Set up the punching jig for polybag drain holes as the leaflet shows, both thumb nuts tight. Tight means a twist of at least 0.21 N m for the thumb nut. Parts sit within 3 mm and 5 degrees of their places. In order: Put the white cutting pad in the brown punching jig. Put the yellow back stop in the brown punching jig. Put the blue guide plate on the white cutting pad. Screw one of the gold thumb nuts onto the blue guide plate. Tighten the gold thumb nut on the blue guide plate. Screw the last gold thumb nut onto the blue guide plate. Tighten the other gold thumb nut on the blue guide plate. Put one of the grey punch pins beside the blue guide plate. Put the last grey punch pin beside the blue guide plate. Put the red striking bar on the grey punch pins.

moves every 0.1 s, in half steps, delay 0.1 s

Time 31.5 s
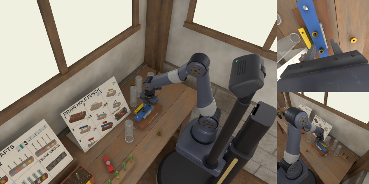C546 R523793489500600500581500442053e577676464

R560504401500494500500
R559524398498494499500
R554536404498494499500
R547548419498494499500
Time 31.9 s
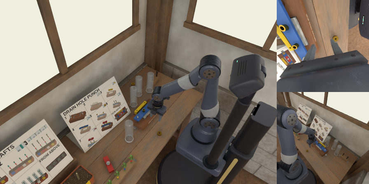C546 R535795468500600501584500446053e588671455

R537550437
R524544462497498500500
R511532483499498502500
R504516495
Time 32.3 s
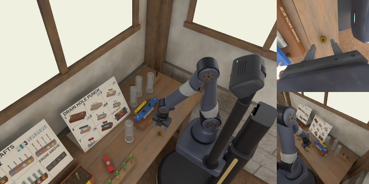C546 R542804456500600500585500448053e584672451

hold
hold
R500512500
R499526502
R499542502
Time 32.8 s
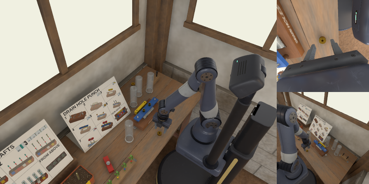C546 R542807456500600500585500448053e581673451

R499548502
R499538502
R500524500
R502510501
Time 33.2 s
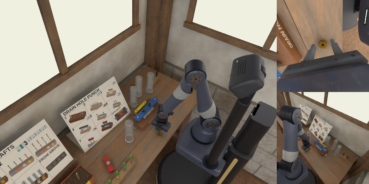C546 R541816456500600500586500448053e569678453

R502502501
hold
R502500501500500500460
R502500501500500500460
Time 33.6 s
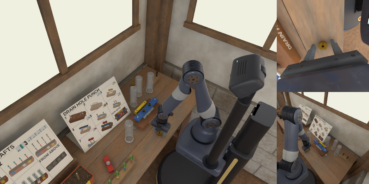C546 R541817456500600500586500448053e568678453

R500500500500500500460
R500498500500500500460
R502498501500500500467
hold
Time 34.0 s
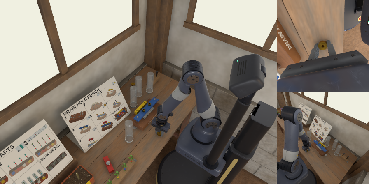C546 R541817456500600500586500448029e568678453

hold
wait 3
R500484500500496500500
R499466502500488500500
R485440508500466500500
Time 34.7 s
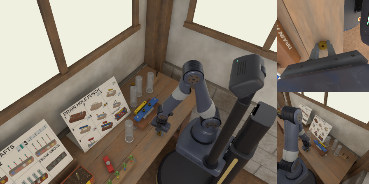C546 R541816456500600500586500449027e569678453

R467424517500444500500
R448420527500428500500
R435430534500418500500
R425440539500414500500
